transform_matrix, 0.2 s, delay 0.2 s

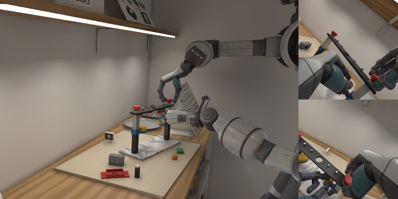R 619 77 1057, -1 0 -100, 99 -17 -1, 39, tips 21 29 153, 34 87 155, 9 88 154. L 616 135 980, 60 -76 -27, -79 -62 -1, 0, tips 21 -46 153, 24 -71 155, 8 -54 93. Base. Camera 303 1468 1327, 28 -94 -19, -95 -30 5
right matrix: 0.172 0.985 -0.008 0.619 0.985 -0.172 -0.002 0.077 -0.004 -0.008 -1.000 1.057; gripper: 0.039; thumb: 0.021 0.029 0.153; index: 0.034 0.087 0.155; middle: 0.009 0.088 0.154
left matrix: 0.156 -0.787 0.597 0.616 -0.221 -0.617 -0.756 0.135 0.963 -0.014 -0.270 0.980; gripper: 0.000; thumb: 0.021 -0.046 0.153; index: 0.024 -0.071 0.155; middle: 0.008 -0.054 0.093
base: 0.000 0.000 0.000

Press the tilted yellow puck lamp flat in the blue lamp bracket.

right matrix: 0.172 0.985 -0.008 0.618 0.985 -0.172 -0.002 0.077 -0.003 -0.008 -1.000 1.057; thumb: 0.021 0.029 0.154; index: 0.034 0.088 0.155
left matrix: 0.157 -0.787 0.597 0.626 -0.222 -0.617 -0.755 0.123 0.962 -0.014 -0.271 0.980; thumb: 0.022 -0.046 0.153; index: 0.025 -0.071 0.155
